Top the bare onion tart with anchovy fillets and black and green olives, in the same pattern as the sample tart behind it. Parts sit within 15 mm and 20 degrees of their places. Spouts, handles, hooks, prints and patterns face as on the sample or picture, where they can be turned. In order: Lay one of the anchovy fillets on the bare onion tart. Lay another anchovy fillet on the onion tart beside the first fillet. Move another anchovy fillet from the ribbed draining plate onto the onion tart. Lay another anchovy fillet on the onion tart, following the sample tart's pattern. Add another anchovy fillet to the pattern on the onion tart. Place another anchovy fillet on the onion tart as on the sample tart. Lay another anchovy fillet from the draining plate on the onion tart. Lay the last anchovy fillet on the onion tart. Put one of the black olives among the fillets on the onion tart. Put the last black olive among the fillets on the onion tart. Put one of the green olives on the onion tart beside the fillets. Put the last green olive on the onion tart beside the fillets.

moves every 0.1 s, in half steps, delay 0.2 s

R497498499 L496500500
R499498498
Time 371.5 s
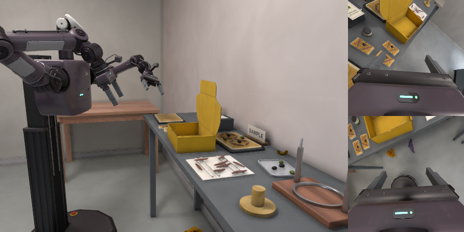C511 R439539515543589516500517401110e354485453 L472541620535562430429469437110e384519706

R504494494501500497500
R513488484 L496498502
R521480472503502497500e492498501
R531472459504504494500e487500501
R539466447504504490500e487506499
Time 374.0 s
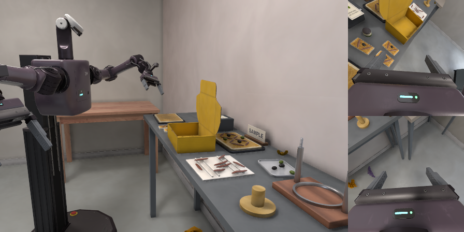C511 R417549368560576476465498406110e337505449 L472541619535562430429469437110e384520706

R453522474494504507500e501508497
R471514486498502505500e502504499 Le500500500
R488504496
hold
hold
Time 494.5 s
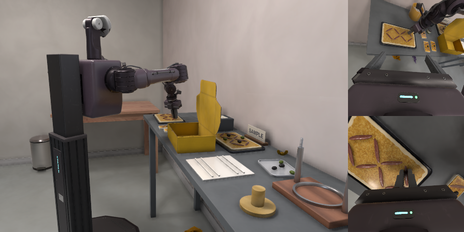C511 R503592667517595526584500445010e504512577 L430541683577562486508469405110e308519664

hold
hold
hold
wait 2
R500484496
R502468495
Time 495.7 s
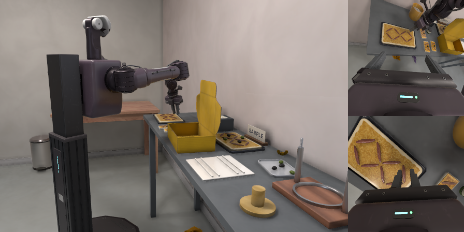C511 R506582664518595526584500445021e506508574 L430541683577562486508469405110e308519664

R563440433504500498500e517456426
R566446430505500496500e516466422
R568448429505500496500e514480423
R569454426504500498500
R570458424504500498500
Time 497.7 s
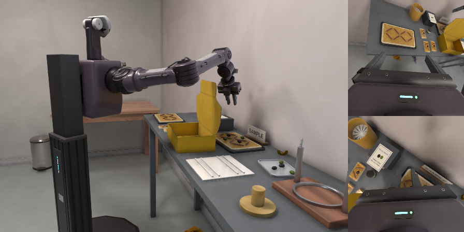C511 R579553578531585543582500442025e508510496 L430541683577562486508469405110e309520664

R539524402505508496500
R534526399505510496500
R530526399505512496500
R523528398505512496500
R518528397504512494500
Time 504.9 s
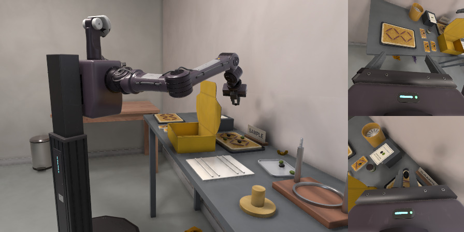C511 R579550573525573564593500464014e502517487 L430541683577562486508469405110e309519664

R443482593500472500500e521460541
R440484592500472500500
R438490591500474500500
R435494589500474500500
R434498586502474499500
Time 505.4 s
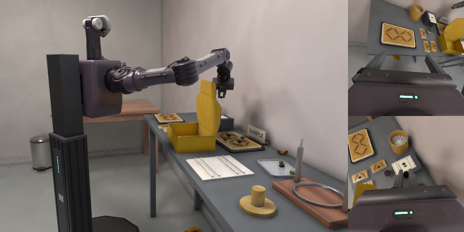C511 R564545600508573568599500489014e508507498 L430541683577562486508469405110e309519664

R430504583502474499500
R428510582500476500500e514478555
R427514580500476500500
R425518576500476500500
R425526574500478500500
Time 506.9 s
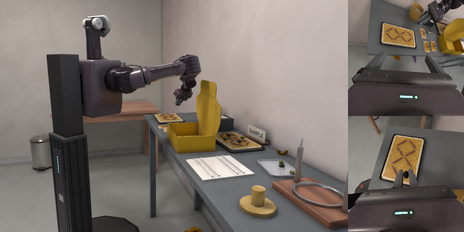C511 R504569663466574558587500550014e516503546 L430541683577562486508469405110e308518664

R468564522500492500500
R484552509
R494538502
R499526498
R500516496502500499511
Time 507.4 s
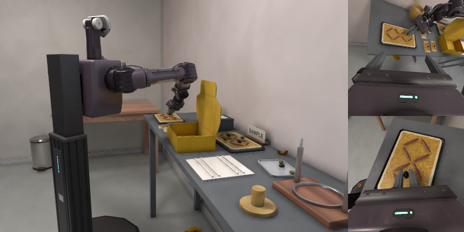C511 R492587672462574555582500557014e514512559 L430541683577562486508469405110e308518664

hold
hold
R499498498
hold
hold
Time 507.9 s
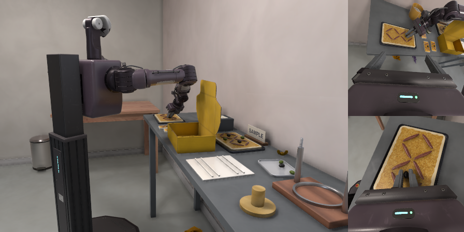C511 R492591672462574556582499557014e514514560 L430541683577562486508469405110e308518664

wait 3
R500498496
R502498495
R504498494
hold
hold
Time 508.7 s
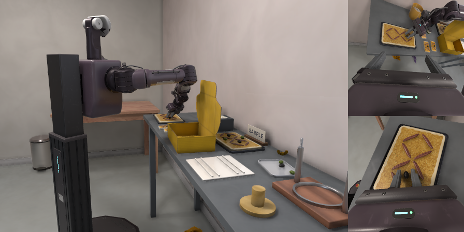C511 R492591672462574556582499557025e514514559 L430541683577562486508469405110e308518664

hold
R499484498
R500468496
R507448491
R515432483501502502500
R532422467501504502500
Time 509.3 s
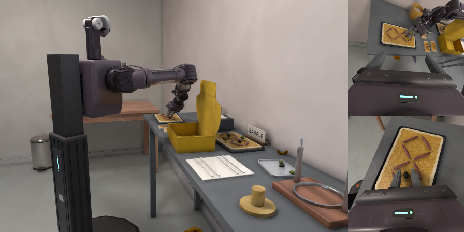C511 R493588671462574556582499557025e514512559 L430541683577562486508469405110e308518664

R547420451500506500500
R558424441500506500500e504460442
R563434437500508500500
R567442436500508500500
R570446432501508502500
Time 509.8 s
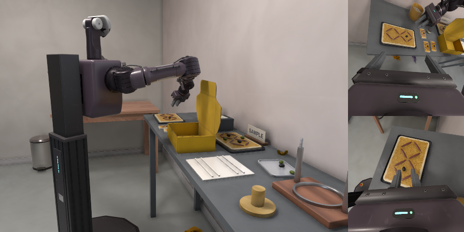C511 R503567662464573558585499553025e516503545 L430541683577562486508469405110e309519664

R571450430501510502500
R572454429500512500500
R574460428500514500500
R574466426500514500500
R575470424500516500500
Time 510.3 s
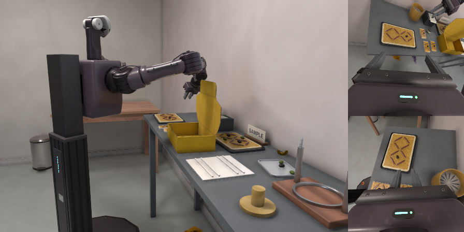C511 R523553643470573561589500545025e515499527 L430541683577562486508469405110e309519664

R575474424500518500500
R575480424500518500500
R574486422500520500500
R575490419500522500500e489504463
R573494416500522500500e488504466
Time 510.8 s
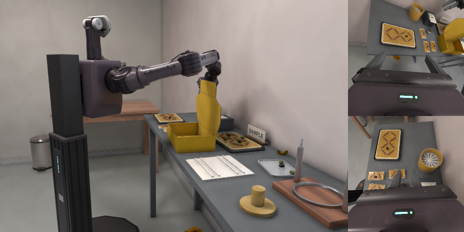C511 R544545622480572566596500530025e513500513 L430541683577562486508469405110e309519664

R569498415500524500500 Le500500500
R569504415500526500500
R566508414500528500500
R564510413500528500500
R561514412500530500500
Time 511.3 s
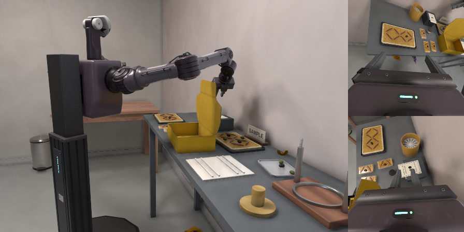C511 R565544599495572569600500507025e510503502 L430541683577562486508469405110e308519664

R560518408499530498500
R554520406499532498500
R550522406502534499500
R547524405502534499500
R545528404500534500500
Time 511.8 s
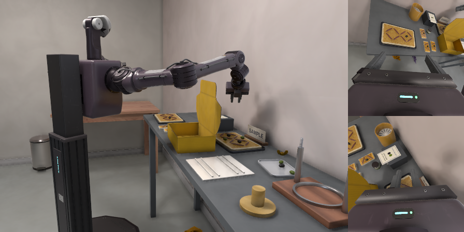C511 R582549574515572568598500478025e506512492 L430541683577562486508469405110e308519664

R540530403500536500500
R535530401499538498500
R530530399499538498500e474542474
R526528401500538500500e472544479
R521530403502538499500
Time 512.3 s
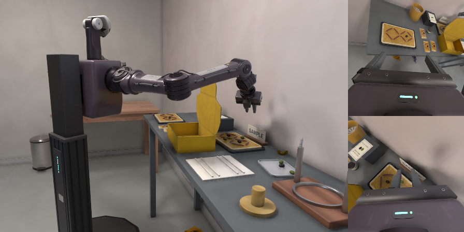C511 R595558547538571560585500447025e499522483 L430541683577562486508469405110e309519664

R515532401499538498500
R511528400499538498500
R507526402500538500500e470534484
R505526403500538500500e469534487
R501526402499538498500e469532487
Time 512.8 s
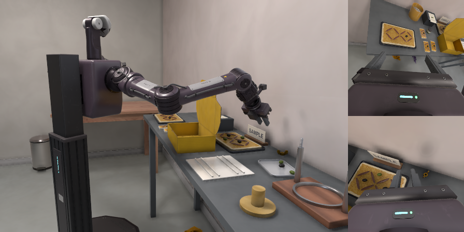C511 R601567519557570542560500420025e490533477 L430541683577562486508469405110e308518664

R496526400499538498500e467532488
R492524402499538498500
R490526402500538500500
R489528405500536500500
R491530419499530498500e479520496
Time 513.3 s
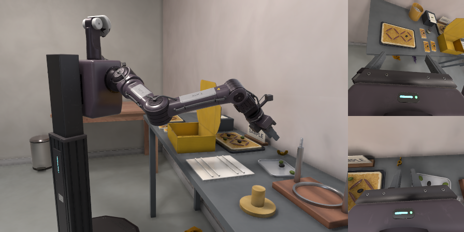C511 R601575491569570519527500404025e481542473 L430541683577562486508469405110e309519664

R492530438499522498500e485520500
R494526466500514500500
R497522486
R497512497499502498500
hold
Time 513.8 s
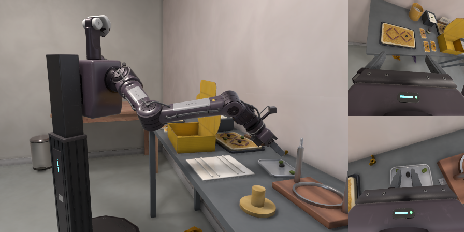C511 R599583472571570502502500400025e476546471 L430541683577562486508469405110e309519664

R497498499
hold
R498498501
hold
hold
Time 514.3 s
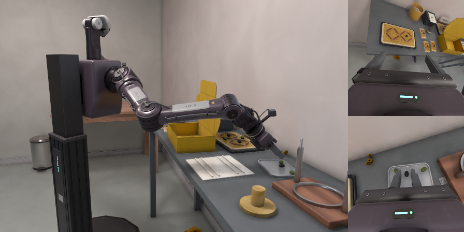C511 R600585471572569501501500400025e475547471 L430541683577562486508469405110e309519664

hold
R496496502
R494496502
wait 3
R506512500
R516528498
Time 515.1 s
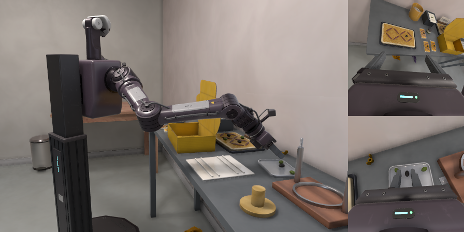C511 R599585472572569501501500400025e475547471 L430541683577562486508469405110e309519664

R516532498500502500500
R508530499e512506508
R500522500e505510507
R497510499
R496502500
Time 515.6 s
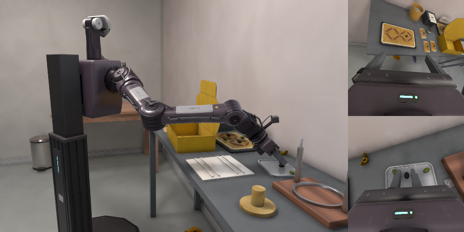C511 R603592472572570500501500400025e477547473 L430541683577562486508469405110e309519664

hold
R498498501
R498498501500500500487
hold
hold
hold
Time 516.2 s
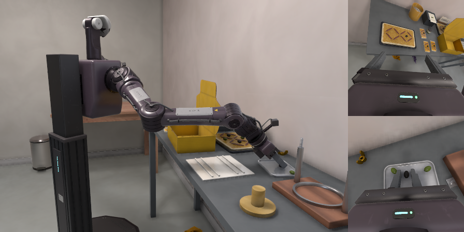C511 R603594472572570500500500400025e477548473 L430541683577562486508469405110e309519664

hold
hold
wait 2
R497482499
R498466501500498500500
R496450512500494500500
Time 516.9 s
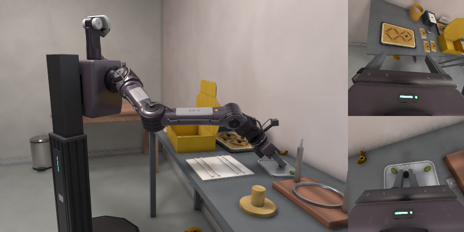C511 R603594472572570500500500400015e477548473 L430541683577562486508469405110e309519664

R494436528500490500500e504490498
R490430554500480500500e509490501
R488432576500470500500e512486502
R487442590500466500500e516484502
R487452594500464500500e517484504
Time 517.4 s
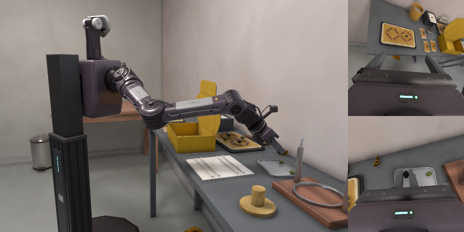C511 R602580478571570507510500400014e478545472 L430541683577562486508469405110e309519664

R483458596500462500500e520484507
R481460596502462499500e523482508
R481462596500462500500e525478509
R479462595500464500500e528476510
R476462599500464500500e529474512
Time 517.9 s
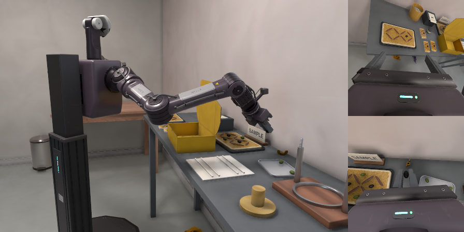C511 R598567504565569531543500410014e483540473 L430541683577562486508469405110e309519664

R474464599500462500500e530472516
R472464600502462499500e533468517
R469466599503462501500e531464518
R467468598501464502500e533464521
R465470599500464500500
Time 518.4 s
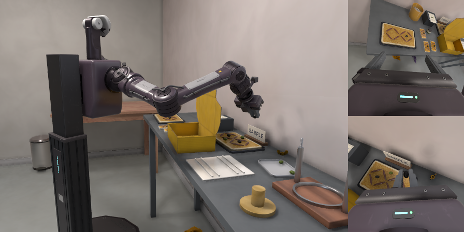C511 R592558532550570551572500431014e491533477 L430541683577562486508469405110e308519664

R463472600500464500500
R461474598500466500500
R459476599502466499500
R458478597502466499500
R455480596500468500500
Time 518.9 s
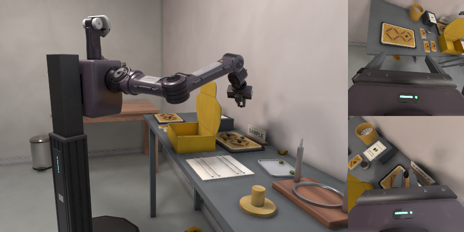C511 R583550560529570565591500459014e499522483 L430541683577562486508469405110e308519664

R453482597500468500500
R451486596502468499500
R450488594502470499500
R447490593500472500500e522460547
R447492593500474500500e520458554
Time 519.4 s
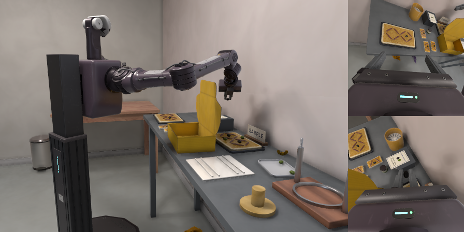C511 R571546588507570571599500490014e506511493 L430541683577562486508469405110e308519664

R445496592502474499500
R442502591500474500500
R441504589500476500500
R441506589502478499500
R440508585502480499500
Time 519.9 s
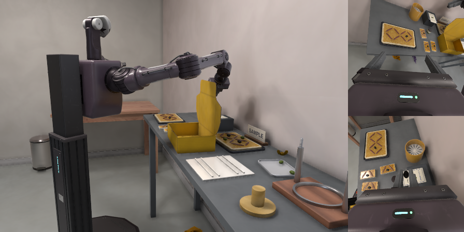C511 R556545614489570570599500516014e512502507 L430541683577562486508469405110e309519664

R437512584500480500500
R437516584500480500500
R437518582502482499500
R436522581502484499500
R435524579500486500500e500500574
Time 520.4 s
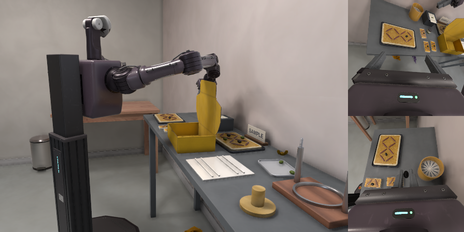C511 R539548639474570567593500536014e515499525 L430541683577562486508469405110e309519664

R434528577500488500500e496502575
R434532575500488500500e494510576
R433534573502490499500e492516575
R434536570502490499500
R436538570502492499500
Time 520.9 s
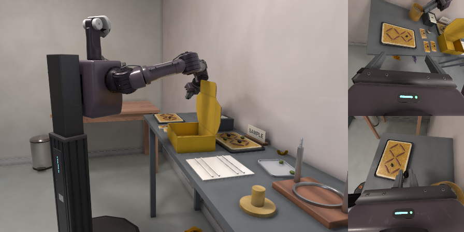C511 R521556662465570562587500548014e515500545 L430541683577562486508469405110e309519664

R433540569500494500500
R432544567500494500500
R434546566
R435552562503496501500
R439556557503496501500
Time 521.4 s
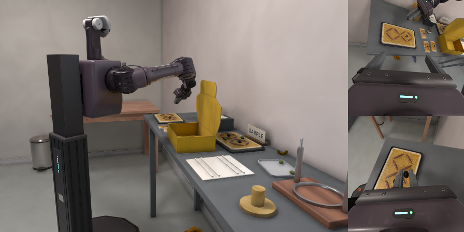C511 R502568682461570559583500555014e510505565 L430541683577562486508469405110e309519664

R453558543500498500500
R467556531500498500500
R483548516
R493536503
R498524496
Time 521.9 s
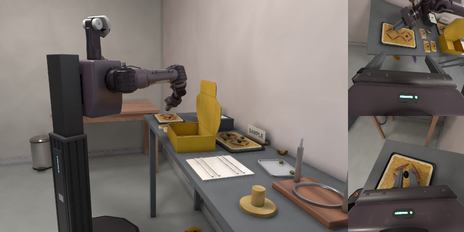C511 R488584697458570558582501558014e501515581 L430541683577562486508469405110e309519664

R498514496502500499511
hold
R501500497
hold
hold
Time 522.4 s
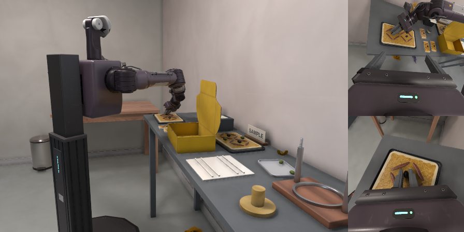C511 R487591698458570559581500558014e500519583 L430541683577562486508469405110e309519664

hold
hold
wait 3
R501498493
hold
hold
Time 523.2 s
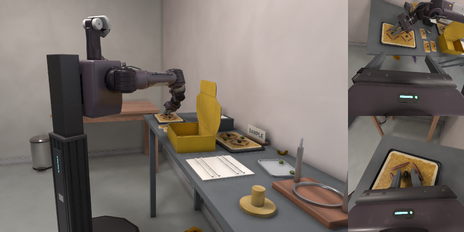C511 R487591698458570559581500558025e500519583 L430541683577562486508469405110e309519664

hold
R500484496
R504468494500502500500
R515452485500506500500
R531442470498512501500
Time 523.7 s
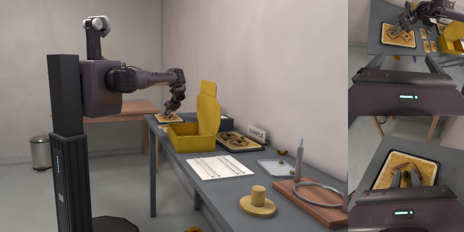C511 R487588697459570559582500558025e501519582 L430541683577562486508469405110e309519664

R551436455498520501500
R566438445498526501500
R574444437498530501500
R577450434498532501500
R578454433498532501500
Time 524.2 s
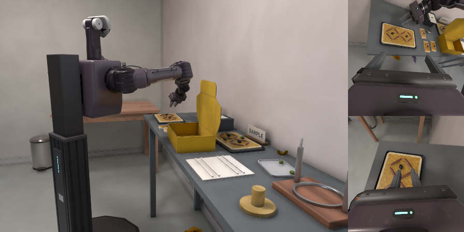C511 R500573687470570564591501542025e509510569 L430541683577562486508469405110e309519664

R577454434498532501500
R578458431498532501500
R577460429498532501500
R576462428498532501500e505484439
R578462427501532502500e502484441
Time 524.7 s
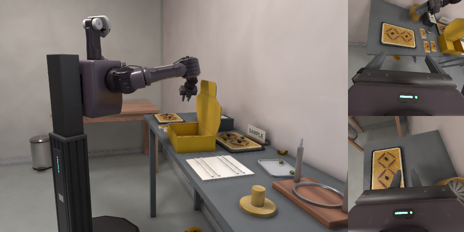C511 R522561669490571569599502512025e516505547 L430541683577562486508469405110e309519664

R577464425501534502500
R575468424498534501500
R574468422498532501500
R573472420499534503500
R572472418501534502500
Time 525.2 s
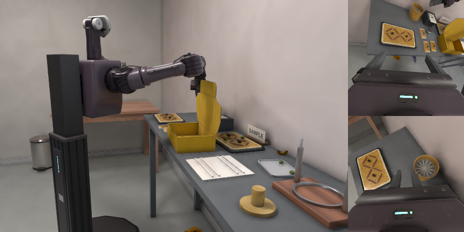C511 R544551648512572569598503480025e516502529 L430541683577562486508469405110e308519664

R572476416500534500500
R568478414498536501500
R567480412499536503500e490498465
R567480412501536502500
R564484409500536500500
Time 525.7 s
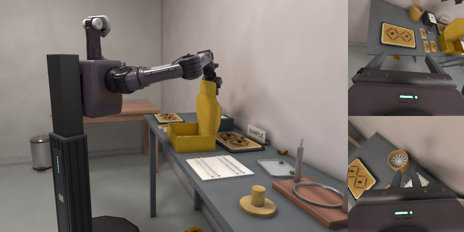C511 R564544625533572561586505448025e514503515 L430541683577562486508469405110e308519664

R561488406500536500500
R558492405500536500500
R555494404500536500500
R553494403503536501500
R549498400503538501500
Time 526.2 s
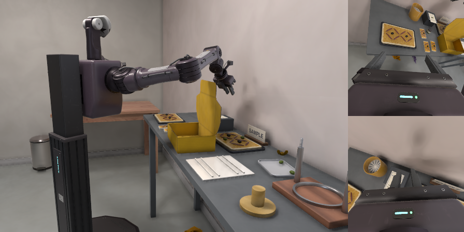C511 R582541599551572547563506422025e511506504 L430541683577562486508469405110e309519664

R547502399500538500500
R544504397500538500500
R539508395500538500500
R535510395502538499500
R532512394502538499500
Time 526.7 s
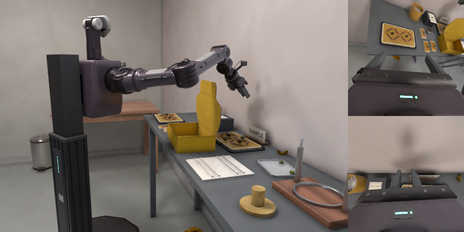C511 R596542571564572527531508405025e508510497 L430541683577562486508469405110e309519664

R529516393500538500500
R525518392499538498500
R520520392501538497500
R516522392502538499500
R512524393502538499500
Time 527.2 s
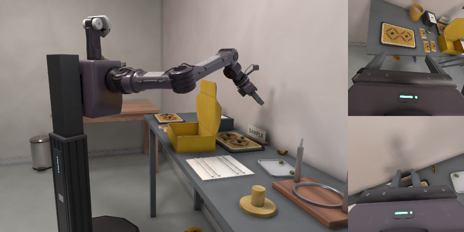C511 R605547541570571503495509401025e505515490 L430541683577562486508469405110e309519664

R510526392499538498500
R505528392499536498500
R502530395501536497500
R497532393501538497500
R493532395499538498500
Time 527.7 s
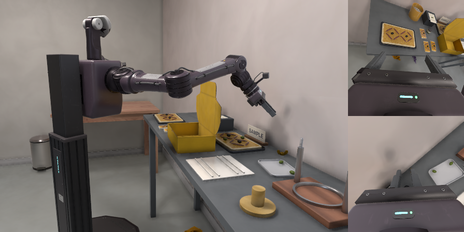C511 R608554511567571479460510409025e501518485 L430541683577562486508469405110e309519664

R492534395499536498500e492512492
R489536399499534498500e493514494 Le501498502
R486536398499536498500
R484538398499536498500
R483548401499534498500
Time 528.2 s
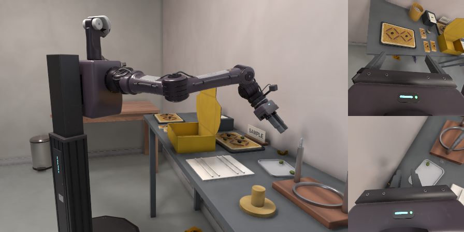C511 R607565482557570457431511428025e498522482 L430541683577562486508470405110e309519664

R485552411499530498500
R489552435499522498500
R491550458499514498500
R493538479499508498500
R496524495
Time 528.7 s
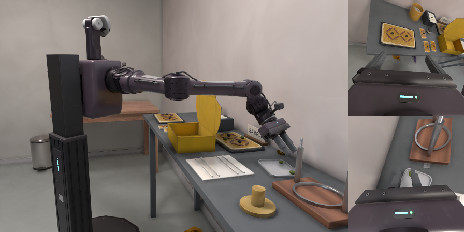C511 R604579459544569442414512450025e499521483 L430541683577562486508469405110e308518664

R496512502
R496504502
hold
hold
hold
